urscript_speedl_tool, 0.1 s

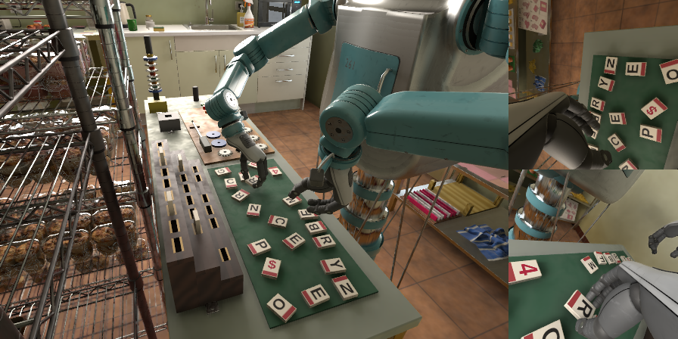R 7 463 683, 0 100 -1, 73 -1 -69, 28, tips 15 24 125, 21 68 125, 4 67 125. L 108 352 450, -56 70 44, -79 -61 -4, 35, tips 15 -22 125, 21 -72 126, 4 -72 125. Base. Camera 501, 1 53 85, 100 -3 0

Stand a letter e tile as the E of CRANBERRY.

speedl(in_tool([-0.001, -0.001, -0.052, 0.23, -0.45, 0.23]), a=5) # right
rq_move(219) # right
set_thumb([0.000, 0.000, 0.000]) # right
set_index([0.000, 0.000, 0.000]) # right
set_middle([0.000, 0.000, 0.000]) # right
speedl(in_tool([0.003, -0.005, 0.003, 0.09, -0.04, 0.30]), a=5) # left
rq_move(153) # left
set_thumb([0.000, 0.000, 0.000]) # left
set_index([0.000, 0.000, 0.000]) # left
set_middle([0.000, 0.000, 0.000]) # left
set_base([0.000, 0.000, 0.00])
